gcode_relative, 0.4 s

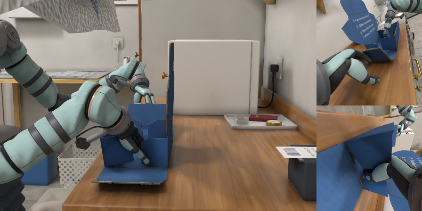R 561 -107 17, 60 -1 -80, 2 100 0, 0, tips 15 34 104, 17 45 105, 6 41 105. L 513 224 50, -7 -41 -91, -66 70 -26, 50, tips 13 -9 104, 18 -71 105, 3 -71 105. Base. Camera 645 -999 298, -7 98 -17, 100 7 0

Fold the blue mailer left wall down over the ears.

T1 M100 (middle) 0.9 -0.5 -1.3
T2 G91 G1 X5.1 Y-27.2 Z16.5 A-0.6 B-12.2 C-10.5 S49.9
